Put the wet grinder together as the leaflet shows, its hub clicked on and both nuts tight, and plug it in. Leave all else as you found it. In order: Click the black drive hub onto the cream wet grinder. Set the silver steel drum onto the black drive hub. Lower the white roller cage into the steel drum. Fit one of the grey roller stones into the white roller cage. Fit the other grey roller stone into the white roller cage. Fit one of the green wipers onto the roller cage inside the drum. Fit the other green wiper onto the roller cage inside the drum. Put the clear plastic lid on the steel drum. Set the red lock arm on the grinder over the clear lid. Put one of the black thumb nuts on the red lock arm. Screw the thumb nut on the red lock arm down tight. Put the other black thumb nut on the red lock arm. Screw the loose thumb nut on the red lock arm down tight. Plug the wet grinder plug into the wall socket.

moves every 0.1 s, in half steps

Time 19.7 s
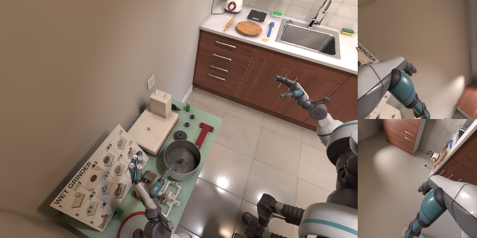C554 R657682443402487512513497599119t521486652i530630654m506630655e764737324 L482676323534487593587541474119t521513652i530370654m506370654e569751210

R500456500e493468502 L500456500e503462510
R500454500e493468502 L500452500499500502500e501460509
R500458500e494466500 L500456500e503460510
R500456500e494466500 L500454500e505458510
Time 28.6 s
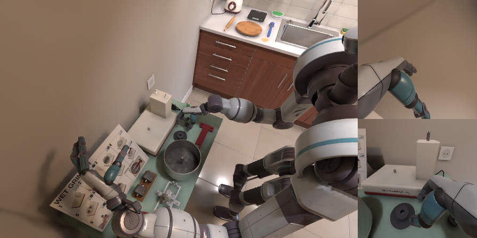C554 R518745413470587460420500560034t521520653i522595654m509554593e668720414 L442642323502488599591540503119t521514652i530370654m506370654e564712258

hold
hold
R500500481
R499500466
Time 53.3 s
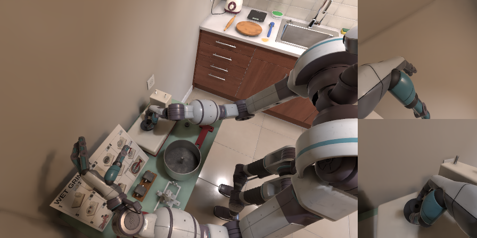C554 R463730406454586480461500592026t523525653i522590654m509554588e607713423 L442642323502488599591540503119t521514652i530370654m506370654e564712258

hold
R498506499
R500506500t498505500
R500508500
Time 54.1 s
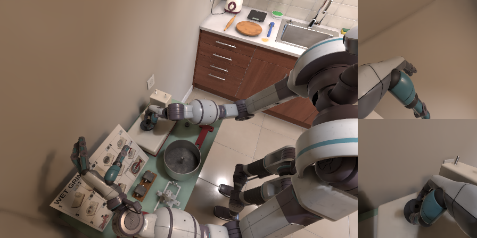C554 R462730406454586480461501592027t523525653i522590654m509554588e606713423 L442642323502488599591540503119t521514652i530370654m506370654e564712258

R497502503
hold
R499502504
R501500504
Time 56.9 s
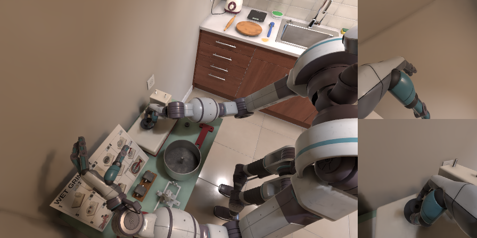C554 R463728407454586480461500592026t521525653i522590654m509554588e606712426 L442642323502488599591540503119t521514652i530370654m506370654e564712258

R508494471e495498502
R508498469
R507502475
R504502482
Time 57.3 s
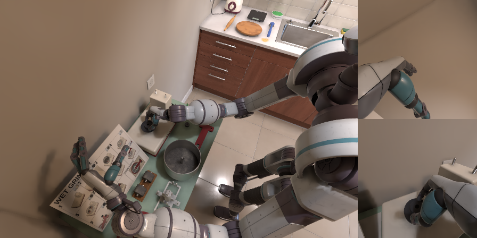C554 R465727402454586480461500592026t521525653i522590655m509554588e605712425 L442642323502488599591540503119t521514652i530370654m506370654e564712258

R501502490
hold
hold
Rt501506499i500494499
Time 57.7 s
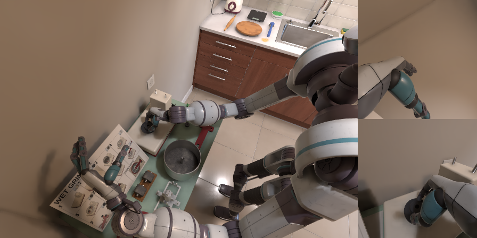C554 R465727400454586480461500592026t521526653i522590654m509554588e605712425 L442642323502488599591540503119t521514652i530370654m506370654e564712258

R502502501
R500506500
R501510498
R501512498
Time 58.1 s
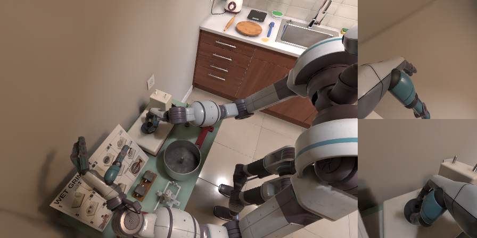C554 R465729400454587480461500592026t521526653i522590654m509554588e606712424 L442642323502488599591540503119t521514652i530370654m506370654e564712258

R500512500
R500510500
R500512500
R500512500
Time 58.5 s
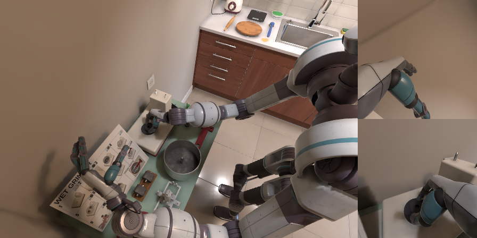C554 R465731400454587480461500592026t521526653i522590654m509554588e606713424 L442642323502488599591540503119t521514652i530370654m506370654e564712258

R500512500
R500512500
R500512500
R500508500t502506499
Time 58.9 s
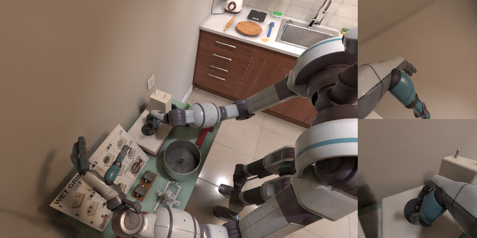C554 R465733400454586480461500592026t521525653i522590654m509554588e607713423 L442642323502488599591540503119t521514652i530370654m506370654e564712258

R500508500
R500510500
R500500500
hold
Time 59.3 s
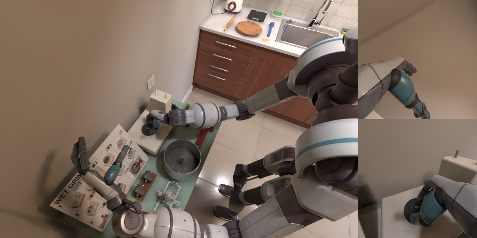C554 R465733400454586480461500592026t522525653i522590654m509554588e607713423 L442642323502488599591540503119t521514652i530370654m506370654e564712258

hold
hold
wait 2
R500504500
R500508500
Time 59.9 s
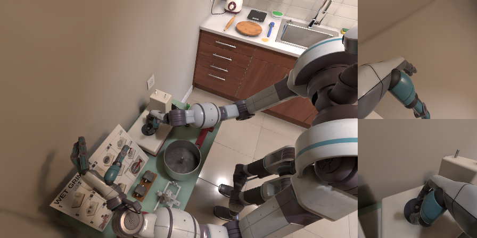C554 R465733400454586480461500592026t522525653i522590654m509554588e607713423 L442642323502488599591540503119t521514652i530370654m506370654e564712258

R500514500
R500518500
R500522500
R500526500t499507499i501493499
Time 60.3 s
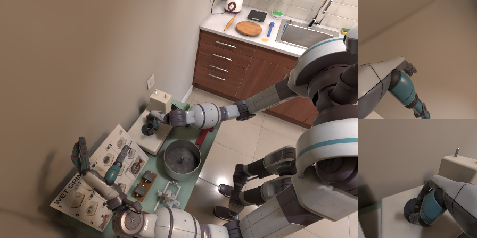C554 R465734400453586480461500592026t523525653i522590654m509554588e608713423 L442642323502488599591540503119t521514652i530370654m506370654e564712258

R498528499
R498528499t498509499i500491499m500500499
R498528499
Rt498511499i501489499m500500498
hold
Rt498513498i501487498
hold
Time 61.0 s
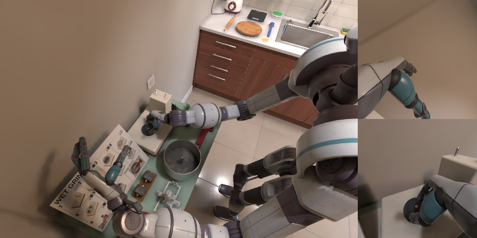C554 R465734400453586480461500592026t525526653i523591654m509554586e608714423 L442642323502488599591540503119t521514652i530370654m506370654e565712258

R498520499t498507499i500492499
R499506497t500501500i500499500
R501496498t500499500i500501500
hold
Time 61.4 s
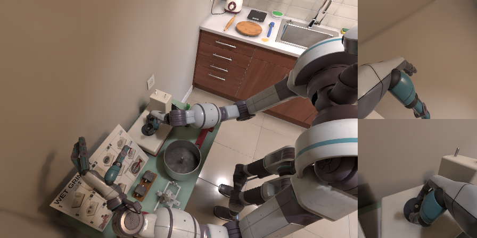C554 R465734400454586480461500592027t525526653i523593654m509554586e608714423 L442642323502488599592540503119t521514652i530370654m506370654e564712258

R500498500t500498500i500501500
Rt500498500
Rt500495500i500504500
Rt500496500
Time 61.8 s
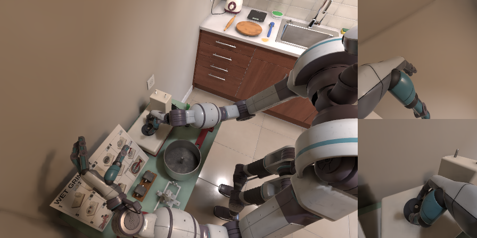C554 R465734400454586480461500592030t525523653i523594654m509554586e608714423 L442641323502488599591541503119t521514652i530370654m506370654e564712258

Rt499496500i499503500m500500502
Rt498498500m500500504
Rm500500505
Rt498499500m500500504
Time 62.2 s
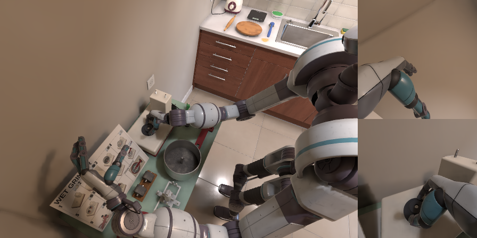C554 R465734400454586480461500592035t523519653i522597654m509554590e608714423 L442641323502488599591540503119t521514652i530370654m506370654e564712258

Rm500500503 L500502500
hold
R500504500
Ri499501500
hold
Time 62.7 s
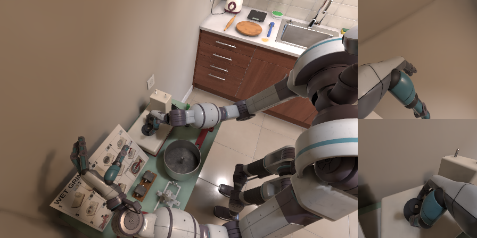C554 R465734400454586480461500592036t522519653i521597654m509554592e608714423 L442641323502488599591540503119t521514652i530370654m506370654e564712258

hold
Lm500501500
Li498500500m500515501
Li495500500m500553484
Li493500499m502570455
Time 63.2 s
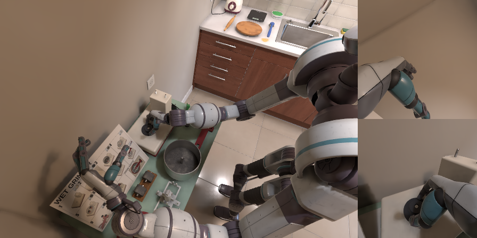C554 R465734400454586480461500592036t522519653i521598654m509554592e608714423 L442642323502488599591540503105t521514652i527371653m505406648e564712258

Li494500499m503556445
Lm502525459
Lm501506482
Lm500502492
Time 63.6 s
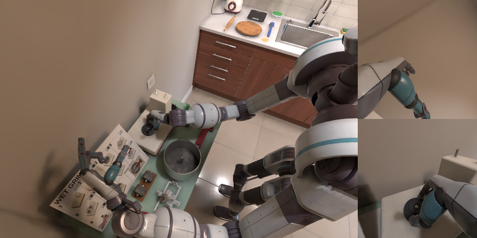C554 R465734400454586480461500592036t522519653i521598654m509554592e608714423 L442642323502488599591540503085t521514652i522371653m508446598e564712258

Lm500500494
hold
Rt499503500i500497500 L506506500497500501500t500497501i499510502
Rt499505500i500495500 L525516502491504501500t500494501i499513502
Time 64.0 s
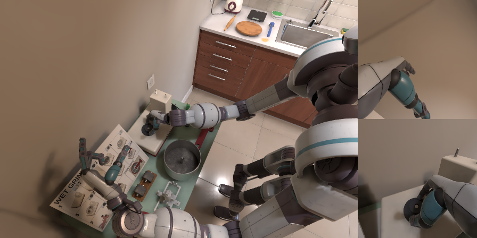C554 R465734400454586480461500592035t522520653i521596654m509554592e608714423 L443642323502489599591541502081t522513652i521376654m508446593e565712258

L547526504484506503500t500491501i500515501
Rt500504500i501495500 L569532502479508506500t500490500i500512500
Rt500504500i501495500 L585530506474510508500t500490500i500511500
Ri500501500 L593524506468512508500t500489500i500511500
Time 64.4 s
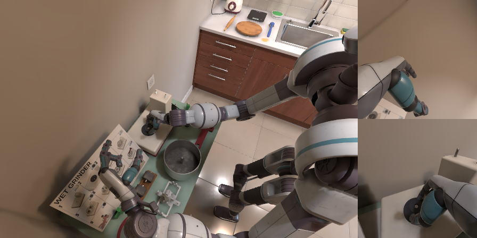C554 R465734400454586480461500592028t522524653i522592655m509554592e608714423 L458649325508506600589544490061t522500653i521392654m508446593e573712248

Rt500504500 L597518508466514507500t500489500i500511500
Rt500506499i500492499m500500499 L595518507466514507500t500489500i500511500
R501492498t501517497i502481497m500500496 L592518508465514509500t499489500i500511500
R500470500t502526493i504471493 L590522510465514509500t500488500i501511500
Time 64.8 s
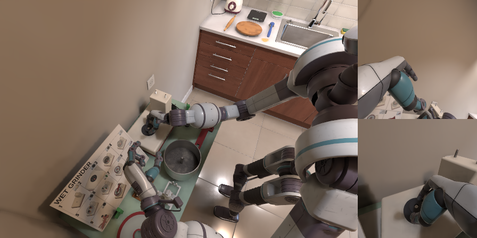C554 R465733400454586480461500592022t522529653i522589654m509554590e608714423 L479654326515531594585544471040t521487653i522406654m508446593e582707232

R510448491501498496500m500500496e487492508 L586526508466516507500t500489500i500505500
R532444473505494491500t501517496i503481495m500500496e491494508 L582532507466516507500t500490500i500504500
R553452455506492487500t498482505i497519505m500500503e501500503 L578538508466514507500t500501500i500501500
R571468442508490484500m500500503e510506495 L575544509463514509500t501491499i502513498m500500498
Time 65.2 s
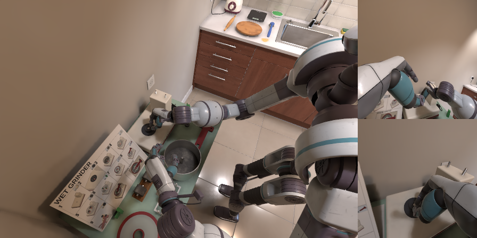C554 R473722394460590481457500590004t522541651i524576652m509554589e607713424 L496663327521554581579539453030t521478653i522410654m508446593e588700218

R555482456506492487500m500502504e508504494 L551532507475510506500t500499500i500502500m500500501
Rt500492501m500500503 L518514502t500496500m500500501
L500504500498502499500t500496500i500501500m500500501
Lt501484497i502514497m500500497
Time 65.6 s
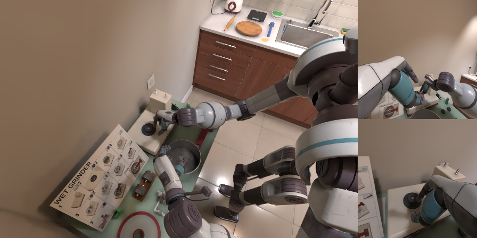C554 R479721390464592482455499589023t521528653i522588654m509554592e608714423 L501666328523561576577537447022t522473653i523415654m508446593e590696213

R491502508499502502500 L489494501504498499500t500498500i500498500m500499500
R479504518497504508500 L476482496511496498500m500500501
R478504520496502507500
R491502508 L508506503496502501500i499496501
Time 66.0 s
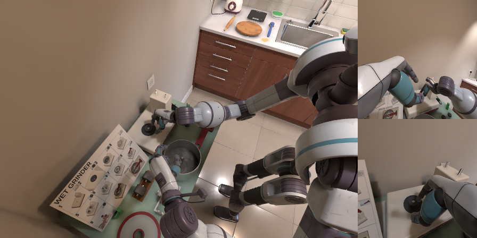C554 R475721393461590481456500590023t521527653i522588654m509554593e608713423 L498664327522557579578539450022t522471653i523412654m508446593e588697215

R518496485501496496500 L536532506482506504500
R550490460505492491500e511504499 L557550507470510507500
R567488445508490488500e512506496 L565562507466512507500
R571490442509490486500e510506491 L560568510465514509500
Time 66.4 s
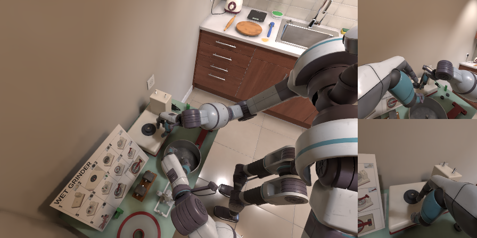C554 R484719386466592482452499588023t522527653i522588654m509554593e610714423 L508674328524571566573532439023t522472653i522411655m508446593e591692209

R566492444508490484500e506506487 L554576510463514509500
R559494450505492485500e505504487 L547580510463514509500
R550494458504492489500 L545586509464514507500
R541494467503494491500 L545592509464514507500e488490492
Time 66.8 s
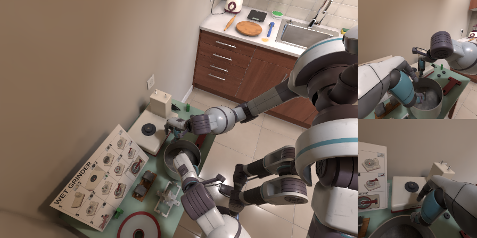C554 R497718376475596485446499584023t522527653i522588654m509554593e612715420 L519692329525587543564518426023t522472653i522411655m508446593e590687204

R529496476503496492500 L542590508466512507500
R518498483 L533584507472510507500
R510498491 L523572506477508507500
L518558504482506504500
